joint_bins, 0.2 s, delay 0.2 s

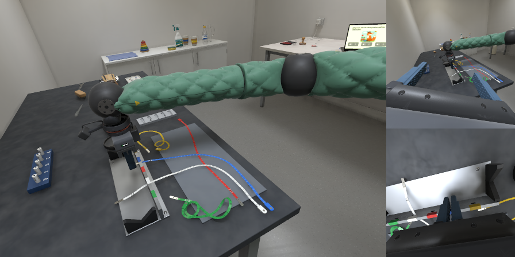R joints 79 18 -80 68 -103 93 -12, 949 -30 34, -2 -3 -100, 87 -49 0, 6. L joints 9 35 11 139 -108 56 -32, 627 266 270, 71 -70 -7, -67 -64 -37, 110. Torso joints 571. Base. Camera 516 231 426, 51 -68 -52, -83 -56 -8

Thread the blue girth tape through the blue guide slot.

129 118 127 114 127 126 125 0 128 128 128 128 128 128 128 255 128 128 128 128
